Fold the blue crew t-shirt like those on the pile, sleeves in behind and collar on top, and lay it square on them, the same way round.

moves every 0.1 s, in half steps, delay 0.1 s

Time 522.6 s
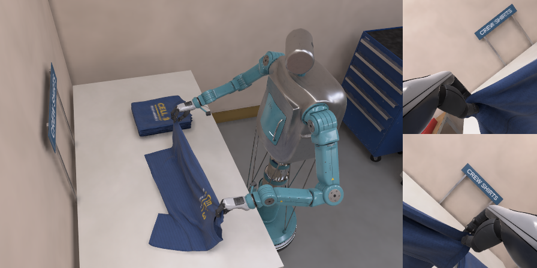C544 R477813597453587486417450475000t516538624i522553626m503552624e571789662 L531812451450586498584549524000t514466625i517451625m504451626e647790466

R531530509 L531532509501500498500
R531530509 L531530509
R529532508501500498500 L531530509499498497500
R529532508e526504509 L531530509
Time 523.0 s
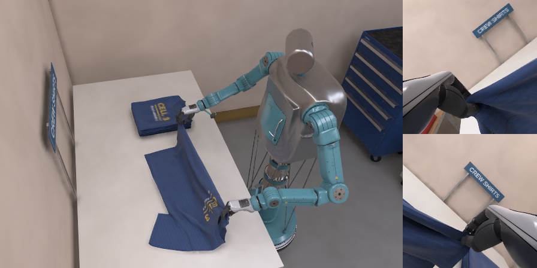C544 R483819599454588486416452475000t516538624i522553626m503552624e577791663 L538819453451587498584548525000t514466625i517451625m504451626e653790469

R529532508501500498500e526504509 L529532508501500496500
R531532509e529506508 L529532508501500496500
R531530509501502498500 L531532509
R531530509 L531530509
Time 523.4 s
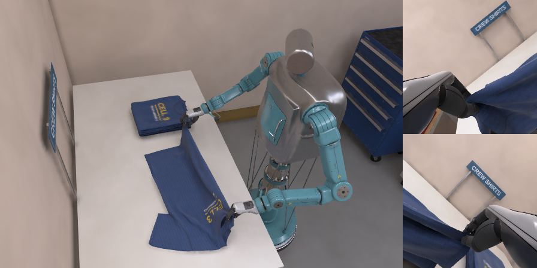C544 R489826601455588487415453475000t516538624i522553626m503552624e583792665 L544826455452588498585547525000t514466625i517451625m504451626e659790472

R531532509501500498500 L531530509499500497500
R528532510 L531532509
R528532510501500498500 L529530508501500498500
R531532509501500496500 L531532509501500498500
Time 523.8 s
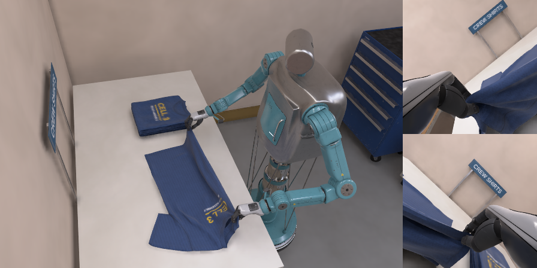C544 R495832603456589487415454475000t516538624i522553626m503552624e590793665 L550832457454589497585546525000t514466625i517451625m504451626e664790475

R531532509 L531532509
R529530508 L531532509501498498500
R529532508501500498500 L531530509501498496500
R531532509 L531530509
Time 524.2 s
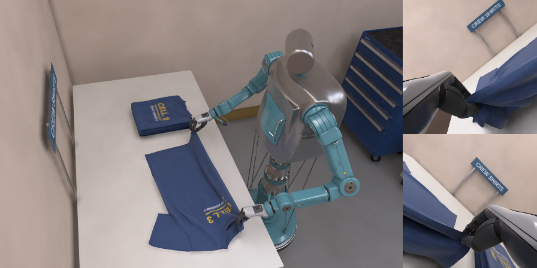C544 R502839604457590487414456475000t516538624i522553626m503552624e597794665 L557839458455589497586544526000t514466625i517451625m504451626e668789478

R531532509499500497500 L529530508499500497500
R531532509 L531532509
R528530510501500498500 L531532509
R529530508 L531532509501500498500
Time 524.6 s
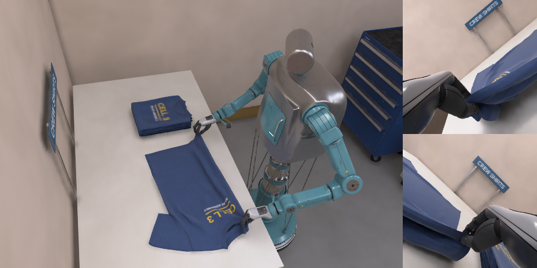C544 R508845606459590487414457475000t516538624i522553626m503552624e603795664 L563845460456590497586543526000t514466625i517451625m504451626e671788481

R531530509501500498500 L529532508
R531532509 L529530508501500498500
R529530508 L529530508
R527526508 L527526508
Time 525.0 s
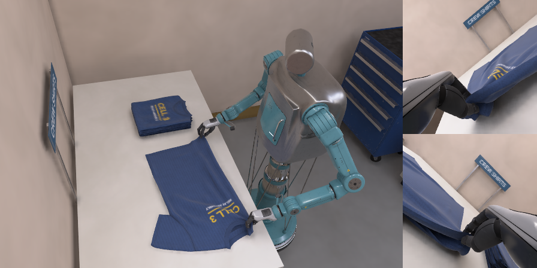C544 R514852608459590487413457474000t516538624i522553626m503552624e610795661 L569852462457590497587542526000t514466625i517451625m504451626e674787482

R524524509 L525524507
R521520507 L521520507
R518516504 L515516505
L509510503
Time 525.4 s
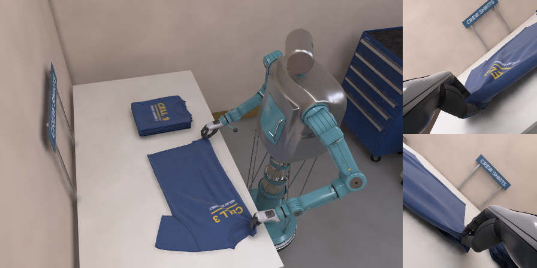C544 R519856609459590487413457474000t516538624i522553626m503552624e616796659 L574856463457590497587542526000t514466625i517451625m504451626e676786483

R502504501
hold
R500500500
hold
hold
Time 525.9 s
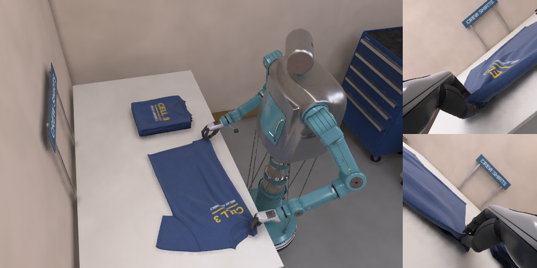C544 R519856609459590487413457474000t516538624i522553626m503552624e616796658 L574856464457590497587542526000t514466625i517451625m504451626e676786483

R502502501501502498500 L501500498499500497500
R501502503501502496500t502522490i498486493m501497498 L503502499499500496500t503484494i503507497m500500498
R500502500501500496500t500501498i499504499m501511501e484494515 L502502501499500496500t502500498i503493501m500488500
R500502500501500496500t500483500i499520500m501522501e484494515 L502502501499500496500t501514499i503476500m500477500
R501504503501500496500t499477501m500518501e490496511 L502502501499500496500t501518500i501477500m500481500
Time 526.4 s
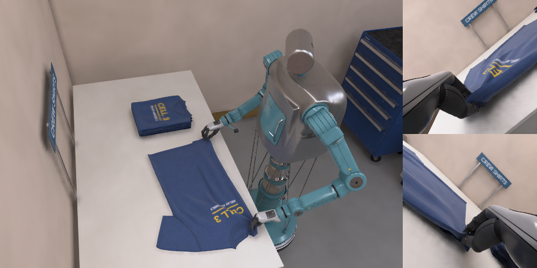C544 R520857610461591488412460475003t516538623i521555625m504559625e614795660 L575857463459591496588540526005t515466624i520447626m504444625e676786484

R502502501501500496500t499479501i500519500m500514500e491498507 L503502499499500496500t500516500i501482499m500485500
R500502500503500497500t500491501i500509500e491498507 L503502499t500507500i500491500m500492500
R500502500501500496500t500498500i500504500m500503500e492498506 L502504501499500496500i500496500m500496500
Li500499500
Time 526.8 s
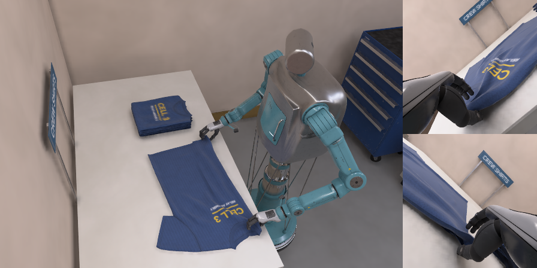C544 R520857610464593490411462474044t515517624i521576626m504576625e612795662 L575857463462592496589538526043t515483624i521424625m504424625e676786484

hold
hold
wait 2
R503492503501500496500t500496501i500502500m500502500 L504494501499498497500t500504500i500497500m500497500
R507482505503500492500t500489500i500508500m500508500 L508484501498498493500t500511500i500492500m500492500
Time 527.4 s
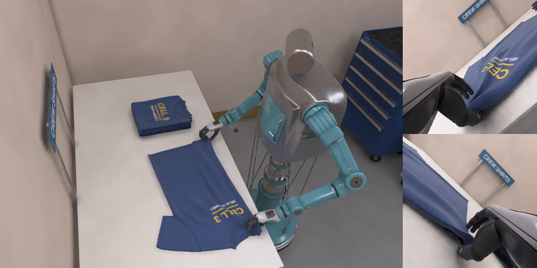C544 R520857610465593490411463474044t515518624i521577626m504576625e612794663 L575857463463593496590536526043t515482624i521424625m504424625e676786485

R511472506504500489500t500486500i500512500m500513500 L510476501497498490500t500514500i500487500m500487500
R511468506505500485500t500490500m500510500 L513472500498498487500t500510500
R507464505506498483500 L511468500500496483500
R501464504507498481500t500499500 L507466498500498481500
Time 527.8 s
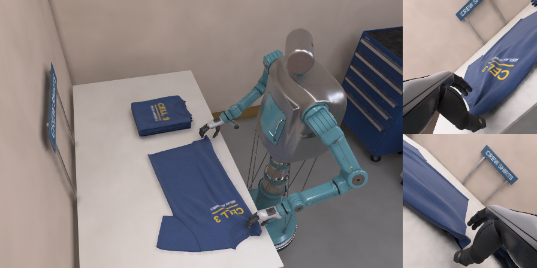C544 R522852611473596493408472473069t515504625i521588626m504588625e606789672 L578853464471596494592529527069t515495624i521411625m504411625e679785487

R496464501506500479500 L503464497502498482500
R490464499506500479500 L500464494505500480500
R483466494504498482500 L493466489505500480500
R476468491505496487500 L486468486504500482500
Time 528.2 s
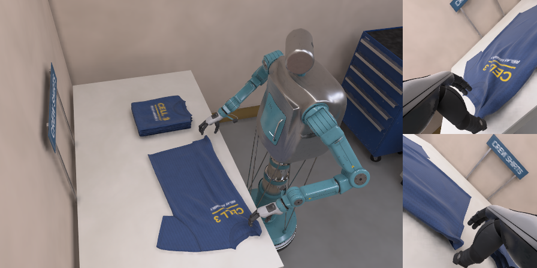C544 R522844612487599497405487472070t515504624i521589626m504589625e595785676 L579845463485599496595516528070t515496624i521411625m504410625e678784483

R466474488503496491500 L476472483504498489500
R459476485503496492500 L471474481503494492500
R455480484502494494500 L465476479502494494500
R453480483501494496500 L459478479501494496500
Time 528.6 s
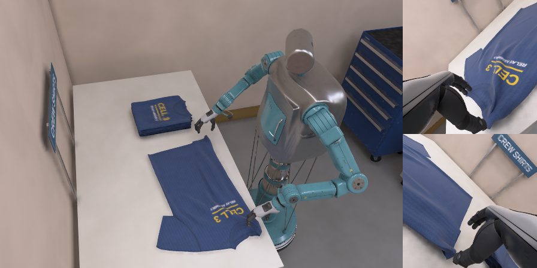C544 R515839609494600499405494469070t515504624i521589626m504589625e584785674 L575840459493600498595507531070t515496624i521411625m504410625e671786477

R452480481501494496500 L457480478501494496500
R454480481501494496500 L459480479501494496500
R454482481501494496500 L461480480501494496500
R455482482499494496500 L461480480501494496500
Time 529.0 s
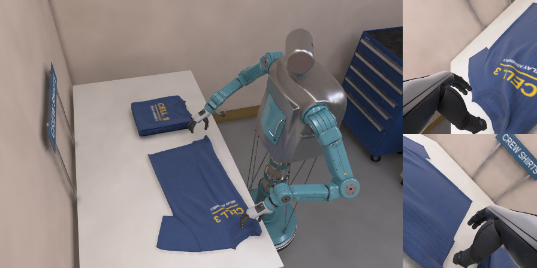C544 R505835605497600500407497464070t515504624i521589626m504589625e575785670 L566835455496600499594504535070t515496624i521411625m504410625e661789472

R457484483 L464482481501494496500
R462484487501496498500 L468484482501494496500
R471488487501496498500 L474486484
R476490491501496498500 L479488488501496498500
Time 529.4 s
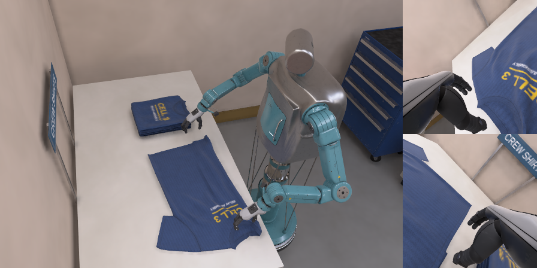C544 R497832602499600500408500461070t515504624i521589626m504589625e567785665 L559832451499600500592501539070t515496624i521411625m504410625e653790468

R485494495 L487494493
hold
hold
hold
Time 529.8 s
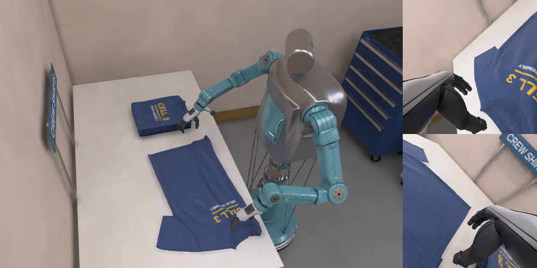C544 R494831601500600500408500460070t515504624i521589626m504589625e566784664 L557831450500600500592500540070t515496624i521411625m504410625e651790468

R490498492t500501500 L492498499t500498500i500501500
R480498484t501509500i500495500m500497500 L482498496t500493500i500504500m500502500
R472496477t500502500i500499500m500498500 L473496492t500497500i500503500
R466496475t500507500i500496500m500497500 L469494491t500496500i500503500
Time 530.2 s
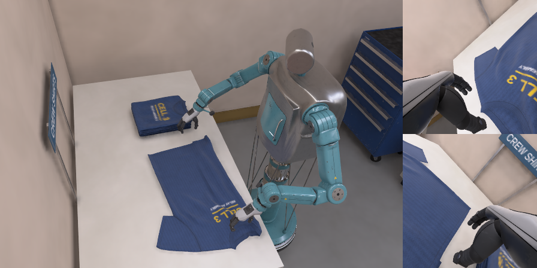C544 R491830599500600500408500460063t515509625i521586626m504588625e563785661 L554830449500600500592500540065t515492624i521413625m504411625e648791467

R460494469t500498500i500500499m500499500 L465494492500502500500t500501500i500501500m500502500
R456494467 L461494490
R453492466i500501500 L457494489i500499500
R453492464 L457494489
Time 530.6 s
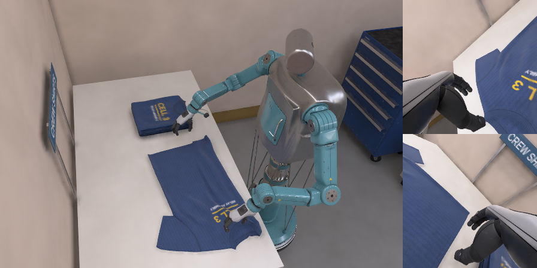C544 R483829593500600500408500460063t515508625i521586625m504586625e556785652 L547829447500600500592500539063t515492624i521414625m504413625e639791465

R453492464 L459492490
R455494465 L460492488
R458494468499502502500 L464494489
R463494472 L467494490
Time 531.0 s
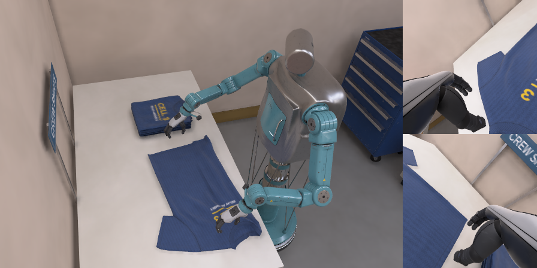C544 R473828585501600500408501460064t515507625i521586625m504586625e549783642 L538828445500600500592500539064t515492624i521414625m504413625e630791464

R470494477 L472496494
R476496483 L478496496
R486498491 L486498497
hold
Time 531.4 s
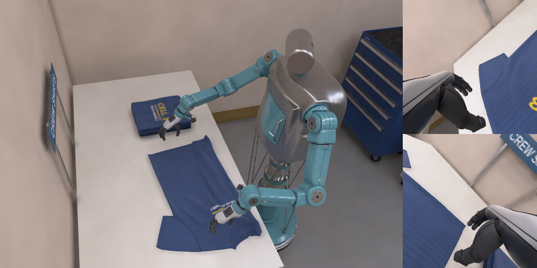C544 R467827581500600500408500461064t515507625i521586625m504586625e546781636 L533827444500600500592500539064t515492624i521414625m504413625e626790464

hold
R500500500
hold
R500504500 L500504500
R500516500e501518498 L500516500e500516500
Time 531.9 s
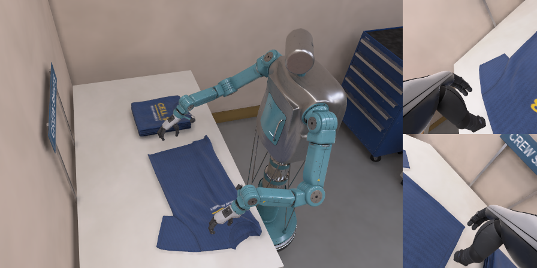C544 R467827581500600500408500461064t515507625i521586625m504586625e546781636 L532827444500600500592500539064t515492624i521414625m504413625e626790464

R500534500e501540496 L502532501e500534500
R500550500e503556492 L500548500e501546498
R498556499e505558491 L498556499e501546498
R500550500e503554492 L501552498e501544498
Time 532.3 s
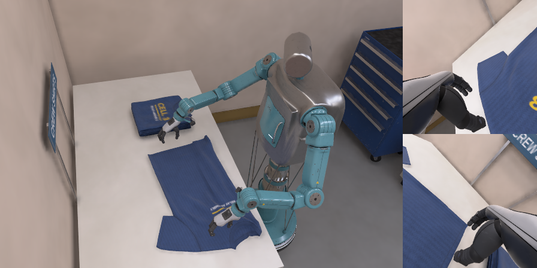C544 R467835581500600500408500461064t515507625i521586625m504586625e546791635 L532835444500600500592500539064t515492624i521414625m504413625e626798464

R500542500e501550496 L503544499e501542498
R500538500e499548497 L500538500e499540496
R500542500e501550498 L500540500e499542496
R500542500e501552498 L500540500e499542496
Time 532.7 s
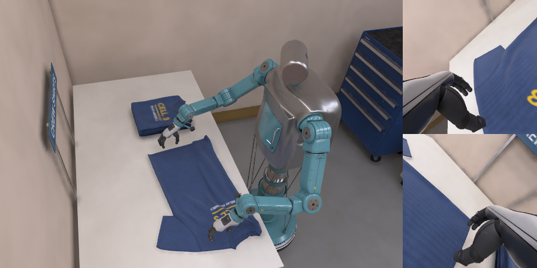C544 R467844581500600500408500461064t515507625i521586625m504586625e547801635 L533844444500600500592500539064t515492624i521414625m504413625e626807463

R500542500e501552496 L500540500e499542496
R500536500e499552496 L500538500e499542496
R500526500e499550497 L500528500e499540491
Re499532497 Le498524493
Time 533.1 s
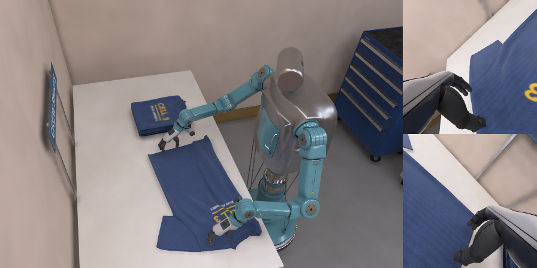C544 R467852581500600500408500461064t515507625i521586625m504586625e547812634 L533852444500600500592500539064t515492624i521414625m504413625e626816462

hold
hold
hold
hold
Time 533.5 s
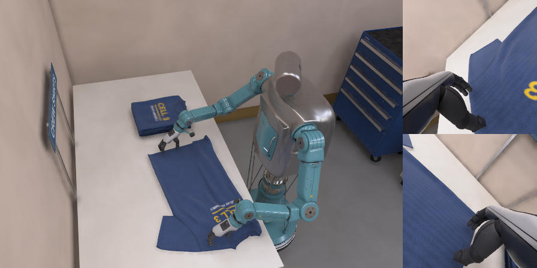C544 R467853581500600500408500461064t515507625i521586625m504586625e547814634 L533853444500600500592500539064t515492624i521414625m504414625e626817462

hold
R500508500 L499510502
R500516500 L499516504500498500500
R498520499 L497520503500496500500
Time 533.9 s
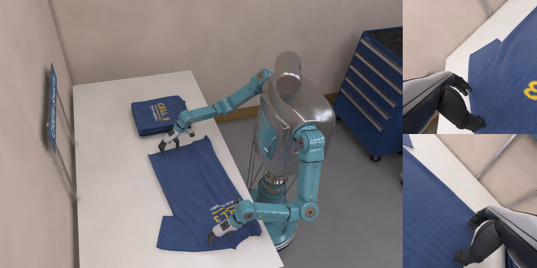C544 R467854581500600500408500461064t515507625i521586625m504586625e547814634 L532854444500600500592500539064t515492624i521414625m504414625e626817463

R498520499 L497520501500496500500
R499520497 L497520501500496500500
R501520498 L497518503
R500512500 L497512503
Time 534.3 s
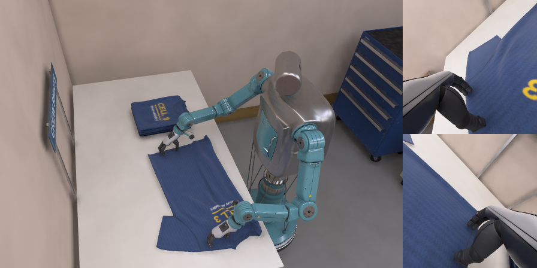C544 R467858580500600500408500461064t515507625i521586625m504586625e548815633 L532858444500600500591500542064t515492624i521414625m504414625e625818465

R499504502500498500500
hold
hold
hold
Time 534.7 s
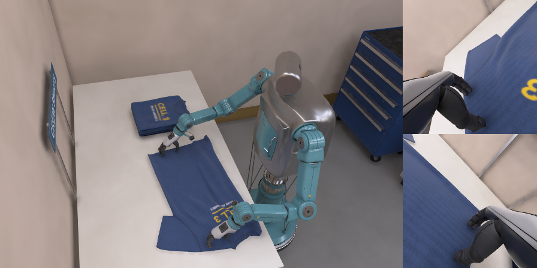C544 R467859581500600500408500460064t515507625i521586625m504586625e548814633 L531859444500600500591500542064t515492624i521414625m504414625e625819465

R500502500 L500502500
R500504500 L501504498
R500506500 L502506501
R500506500 L502506501
R500506500 L500506500
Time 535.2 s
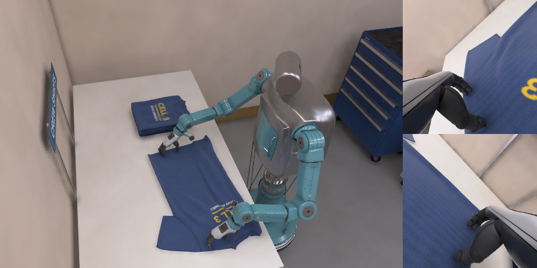C544 R467860581500600500408500460064t515507625i521586625m504586625e548815633 L532860444500600500591500542064t515492624i521414625m504413625e625819465

R500506500 L500508500
hold
R500506500
hold
Ri500501500
Lm501500500
hold
Lt501500500
Li500501500
hold
Rm500501501
hold
Rt500501499 Lm499500501
Rm500501500
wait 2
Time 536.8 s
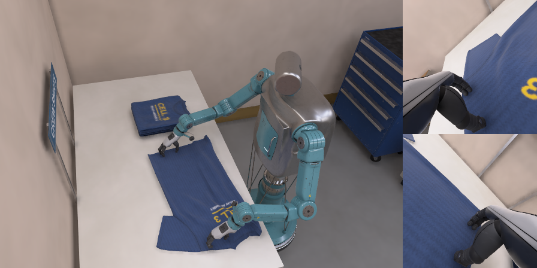C544 R467860581499600500408499460064t515507624i521586625m504586625e548815633 L531860444499600500591501542064t515493624i521414625m504414625e625819465

Rt500505500i500497500m500498500 Lt500497500i500503500m500503500
Rt500507501i500495500m500495500 Lt500495500i500505500m500505500
Ri500495500 Li500505500m500505500
Rt500506500i500495500m500495500 Lt500495500i500505500m500505500
Ri500495500m500495500 Lt500495500i500505500m500505500
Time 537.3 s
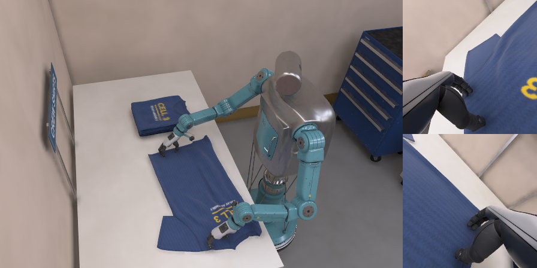C544 R467860581499600500408499460055t515512624i521582625m504582625e548815632 L532860444499600500591501542057t515490624i521419625m504418625e625819465

Rt500504500i500495500m500495500 L500506500t500495500i500505500m500505500
Rt500504500i500495500m500495500 Lt500495500i500505500m500505500
Ri500495500m500495500 Lt500495500i500505500m500505500
Rt500504500i500495500m500495500 Li500505500m500505500
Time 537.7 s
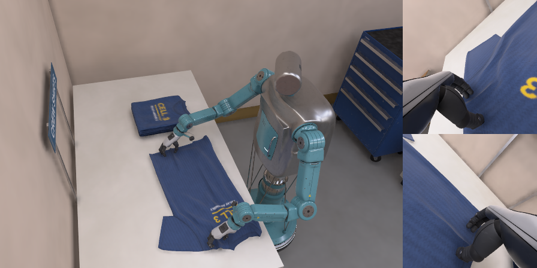C544 R466860580500600500408500460046t515516624i521577625m504576625e548815632 L531860444499600500591501542047t515486624i521424625m504424625e625819465

Rt500504500i500495500m500496500 Lt500496500i500505500m500505500
Rt500504500i500495500m500496500 Lt500495500i500505500m500505500
Rt500504500i500495500m500496500 Li500505500m500505500
Rt500504500i500495500m500496500 Lt500495500i500505500m500505500
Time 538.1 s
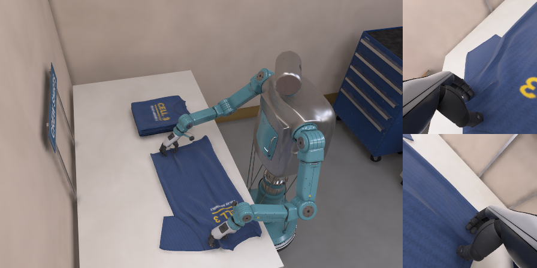C544 R466860580500600500408500460038t515518624i521571625m504571625e548815632 L531860444499600500591501542037t515482624i521430625m504430625e625819465

Rt500504500i500495500m500496500 Lt500495500i500505500m500505500
Rt500505500i500495500m500496500 Lt500495500i500505500m500505500
Rt500505500i500494500m500496500 Lt500495500i500505500m500505500
Rt500505500i500494500m500496500 Lt500495500i500505500m500505500
